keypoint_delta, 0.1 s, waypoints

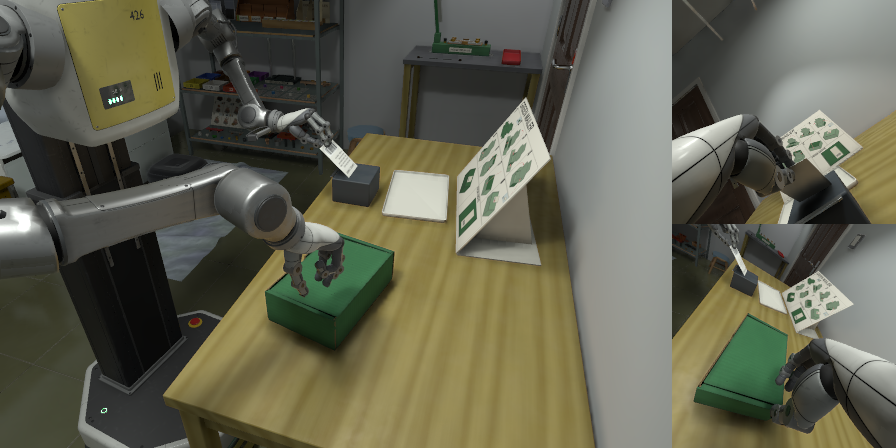R -41 498 600, 0 100 0, 72 0 69, 27, tips 15 29 134, 26 72 135, 6 73 135, -11 44 71. L -32 490 1197, 74 62 -25, -59 78 20, 0, tips 18 -44 133, 25 -56 135, 7 -58 134, -11 -46 62. Base. Camera 1403, 0 54 84, 100 0 0

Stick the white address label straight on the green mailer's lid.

R500501501498500495504499502t500500500i500501500m500500500r500500500 L502470443500499500500499500t500492497i499505498m500503499r500500499 B500500500
